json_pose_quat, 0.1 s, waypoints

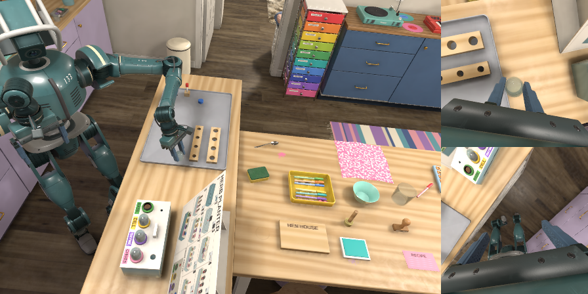R 383 -165 378, 0 0 -100, 0 -100 0, 110. L 507 257 113, 29 6 -96, 20 -98 0, 36. Base. Camera 1154 -319 1084, -41 55 -72, 75 66 7
{"right": {"position": [0.383, -0.165, 0.378], "rotation": [0.000, -1.000, 0.000, 0.000], "gripper": 0.110}, "left": {"position": [0.507, 0.257, 0.113], "rotation": [0.014, -0.984, -0.101, -0.148], "gripper": 0.036}, "base": [0.000, 0.000, 0.000]}

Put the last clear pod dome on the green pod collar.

{"right": {"rotation": [0.001, -1.000, 0.001, 0.000]}, "left": {"position": [0.541, 0.164, 0.125], "rotation": [-0.005, -0.989, 0.004, -0.150], "gripper": 0.034}}
